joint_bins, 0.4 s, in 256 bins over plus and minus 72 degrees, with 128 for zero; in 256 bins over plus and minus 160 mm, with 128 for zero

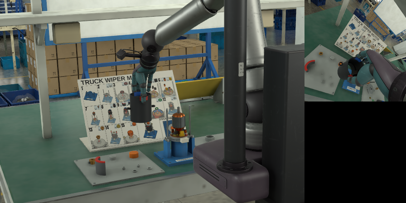R joints 1 18 30 105 -51 34 66, 541 171 252, 1 0 -100, 100 -6 1, 67, tips 16 11 125, 22 93 126, 4 93 125, -13 87 122, -28 89 109. Torso joints 695. Base. Camera -1074 771 662, 90 -36 -24, -38 -93 -3

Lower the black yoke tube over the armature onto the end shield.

161 119 138 127 165 123 72 141 128 128 128 128 128 128 128 128 128 128 128 128 128 128 128 128 128 128 128
